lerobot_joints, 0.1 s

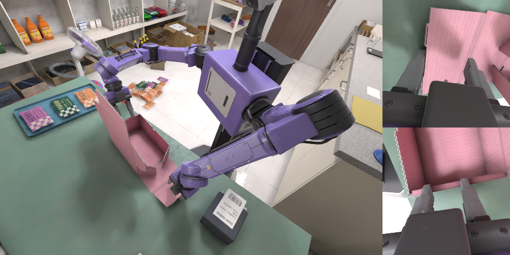R joints 77 43 111 91 -41 -103 -23, 524 -107 899, -12 49 -86, 98 22 -1, 44. L joints 157 31 1 121 -14 -40 34, 438 264 835, 7 -24 -97, 27 -93 25, 62. Torso joints 636. Base. Camera 598 494 1502, -39 -54 -74, -88 46 14
{"right_j1.pos": 77.3, "right_j2.pos": 42.7, "right_j3.pos": 111.1, "right_j4.pos": 90.7, "right_j5.pos": -41.4, "right_j6.pos": -103.5, "right_j7.pos": -23.0, "right_grip.pos": 47, "left_j1.pos": 156.8, "left_j2.pos": 30.5, "left_j3.pos": 0.8, "left_j4.pos": 121.0, "left_j5.pos": -14.3, "left_j6.pos": -39.9, "left_j7.pos": 34.2, "left_grip.pos": 65, "t1.pos": 636.3, "forward.pos": 0.0, "left.pos": 0.0, "turn_left.pos": 0.0}

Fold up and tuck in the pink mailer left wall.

{"right_j1.pos": 76.5, "right_j2.pos": 42.4, "right_j3.pos": 110.9, "right_j4.pos": 90.9, "right_j5.pos": -43.2, "right_j6.pos": -102.4, "right_j7.pos": -23.5, "right_grip.pos": 47, "left_j1.pos": 160.2, "left_j2.pos": 32.9, "left_j3.pos": 5.6, "left_j4.pos": 120.1, "left_j5.pos": -9.4, "left_j6.pos": -44.6, "left_j7.pos": 36.7, "left_grip.pos": 64, "t1.pos": 635.4, "forward.pos": 0.0, "left.pos": 0.0, "turn_left.pos": 0.0}
